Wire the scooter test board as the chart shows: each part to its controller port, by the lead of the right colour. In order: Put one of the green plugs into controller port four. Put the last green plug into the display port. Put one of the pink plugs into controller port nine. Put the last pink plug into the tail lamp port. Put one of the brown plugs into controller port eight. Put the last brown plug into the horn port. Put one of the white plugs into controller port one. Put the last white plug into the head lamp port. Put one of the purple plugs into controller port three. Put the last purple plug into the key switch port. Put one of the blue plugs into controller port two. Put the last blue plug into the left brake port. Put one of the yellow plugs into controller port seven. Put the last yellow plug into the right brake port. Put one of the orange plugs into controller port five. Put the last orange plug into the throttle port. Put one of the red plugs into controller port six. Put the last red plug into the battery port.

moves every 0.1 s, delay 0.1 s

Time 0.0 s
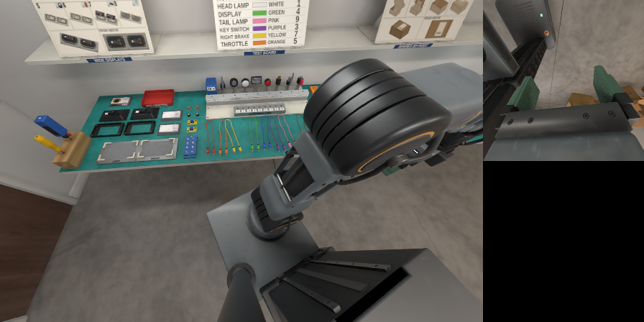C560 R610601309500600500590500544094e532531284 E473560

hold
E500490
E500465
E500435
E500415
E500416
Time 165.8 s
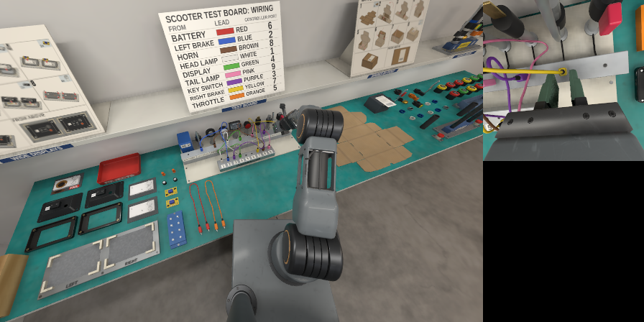C555 R551665425481583553594500534025e550573332 E500555

R493473467490500496515
R485475455486500495500
R479480446483500494500
R473487440481500493500
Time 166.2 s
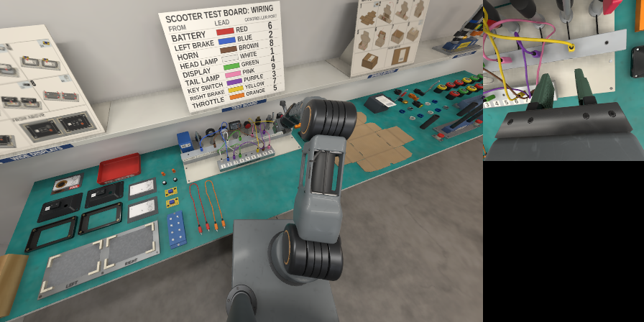C555 R549655412485590541594500534040e547560324 E500555

R468493438481500493500
R464500438480500493500
R462506438480500493500
R461509438480500493500
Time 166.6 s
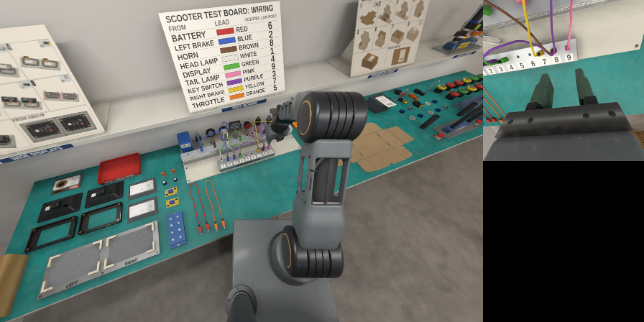C555 R536651388494598517594500534040e539549313 E500555

R461510438480500493500
R461509438480500493500
R460509438480500493500
R460509438480500493500
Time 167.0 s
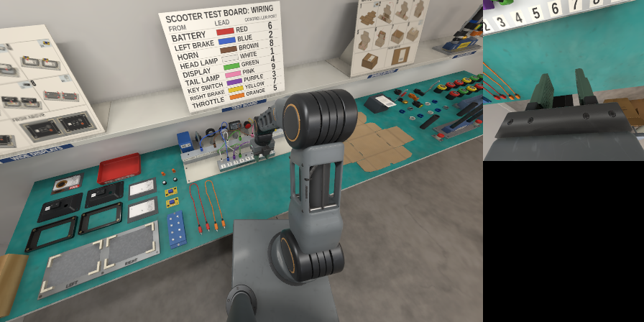C555 R520655362504599489594500534040e530546308 E500555

R460509438479500493500
R460509439479500494500
R460508439480500494500
R461508439480500494500
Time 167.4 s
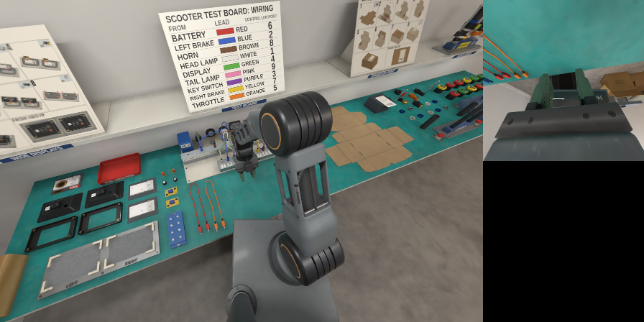C555 R504658337514592463594500534040e520548306 E500555

R462509441481500494500
R466513447482500494500
R470516454483500494500
R476521463485500495500
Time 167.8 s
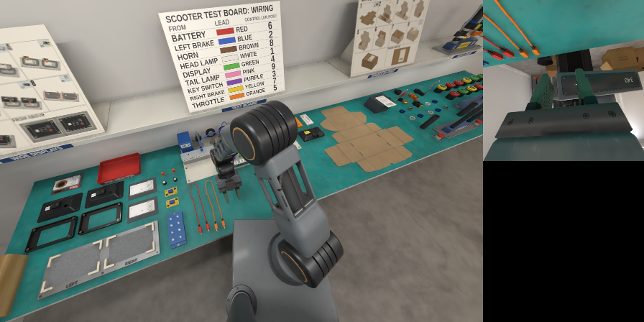C555 R489662314522577441594500534040e507553306 E500555

R480524470487501496500
R485524476489501497500
R488521481490501497500
R491515486493500498500
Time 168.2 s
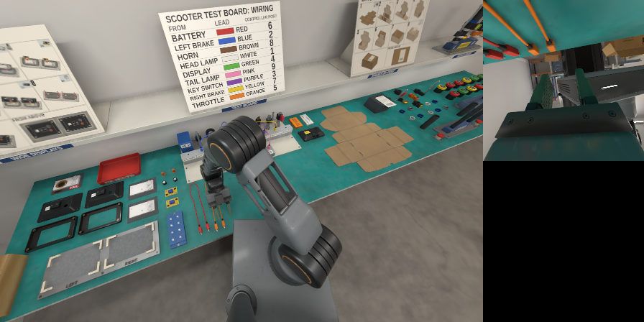C555 R480671301527563427594499534040e495565309 E500555

R494509491496500499500
R497504496
R499502499
hold
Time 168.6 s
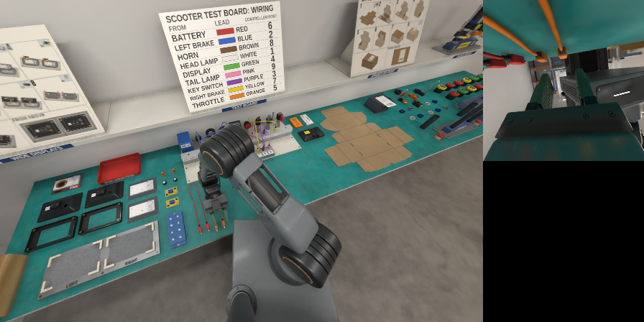C555 R477675297528557423594500534040e490571310 E500555

hold
R502501502499501500485
R503502504499502500500
R503506504500503500500
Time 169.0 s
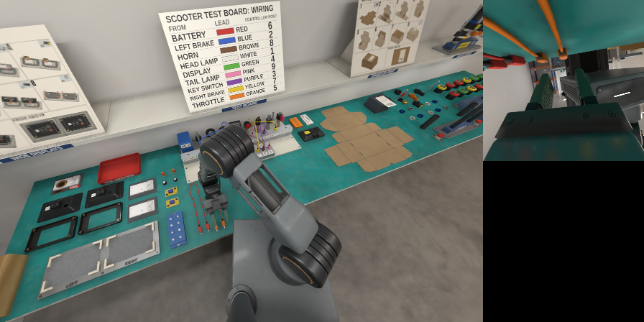C555 R478676297528557423594500534040e490571310 E500555

R503510503500503500500
R502514502
R501515502
R500513500
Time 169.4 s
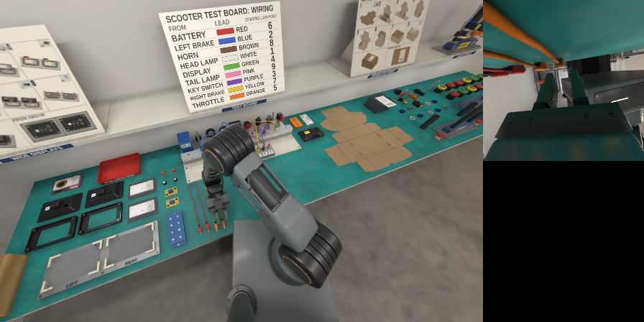C555 R479680298525557422595500530025e491574313 E500555

R500509500
R500505500
hold
hold
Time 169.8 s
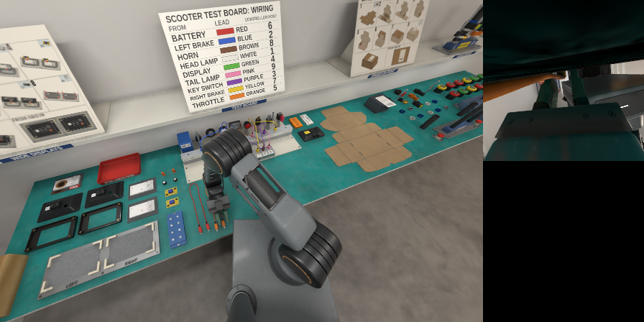C555 R479684298525557421595500530025e489577314 E500555

R500501500500500501475
hold
hold
R500502500501500500500
hold
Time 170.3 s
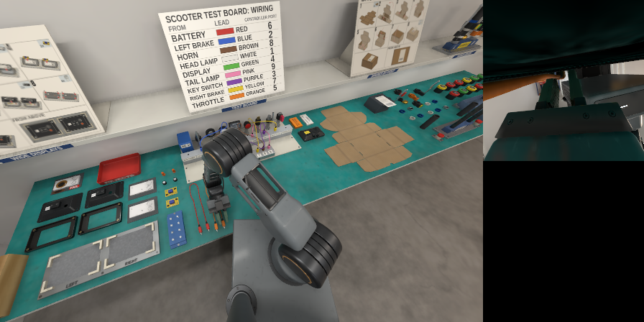C555 R479683298525557421595500530015e489577314 E500555

hold
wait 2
R499496499
R500490500501500501500
R506481505504500502500
